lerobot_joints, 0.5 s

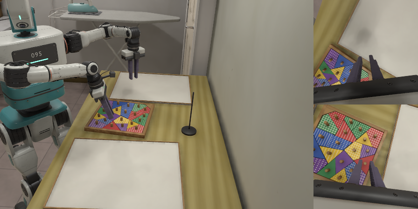R joints 96 -11 -99 81 -96 67 44, 417 199 91, 21 25 -95, 77 -64 1, 24. L joints 99 113 -86 123 94 -102 2, 240 500 144, 0 0 -100, 15 99 0, 24. Torso joints 378. Base. Camera 1366 -478 832, -59 63 -51, 71 70 4
{"right_j1.pos": 95.9, "right_j2.pos": -11.4, "right_j3.pos": -99.3, "right_j4.pos": 80.8, "right_j5.pos": -95.9, "right_j6.pos": 66.9, "right_j7.pos": 44.3, "right_grip.pos": 19, "left_j1.pos": 98.7, "left_j2.pos": 113.1, "left_j3.pos": -86.1, "left_j4.pos": 123.4, "left_j5.pos": 93.7, "left_j6.pos": -101.8, "left_j7.pos": 2.1, "left_grip.pos": 19, "t1.pos": 378.2, "forward.pos": 0.0, "left.pos": 0.0, "turn_left.pos": 0.0}

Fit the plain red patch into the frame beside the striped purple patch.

{"right_j1.pos": 99.6, "right_j2.pos": -5.8, "right_j3.pos": -96.5, "right_j4.pos": 88.1, "right_j5.pos": -92.3, "right_j6.pos": 70.9, "right_j7.pos": 44.9, "right_grip.pos": 50, "left_j1.pos": 98.7, "left_j2.pos": 113.1, "left_j3.pos": -86.1, "left_j4.pos": 123.3, "left_j5.pos": 93.7, "left_j6.pos": -101.7, "left_j7.pos": 2.0, "left_grip.pos": 50, "t1.pos": 378.2, "forward.pos": 0.0, "left.pos": 0.0, "turn_left.pos": 0.0}
